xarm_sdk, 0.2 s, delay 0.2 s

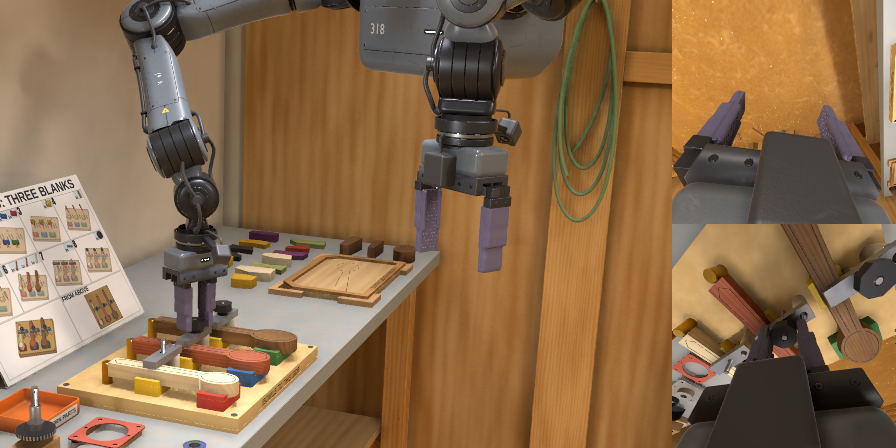R 353 -183 954, 0 0 -100, -99 -16 0, 33. L 317 378 1194, 0 0 -100, 0 -100 0, 94. Base. Camera 1069 1159 1456, -58 -78 -22, -81 59 4
right.set_servo_cartesian([353.1, -183.2, 954.5, 180.0, -0.2, -80.5])
right.set_gripper_position(297)
left.set_servo_cartesian([316.8, 378.2, 1193.8, -180.0, 0.0, 0.0])
left.set_gripper_position(850)
base.move(0.0, 0.0, 0.0)

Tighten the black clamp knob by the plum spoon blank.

right.set_servo_cartesian([353.2, -183.2, 954.4, 180.0, -0.2, -129.1])
right.set_gripper_position(0)
left.set_servo_cartesian([317.1, 378.0, 1193.9, -180.0, 0.0, 0.0])
base.move(0.0, -0.1, 0.0)
